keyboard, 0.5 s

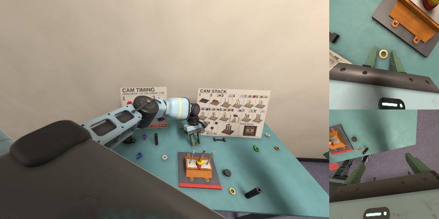R 503 282 138, -1 100 1, 100 1 -5, 109. L 189 580 374, 18 86 -47, -94 1 -34, 36. Base. Camera 598, 0 65 76, 100 0 0

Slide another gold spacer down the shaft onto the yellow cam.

L> f1 x16
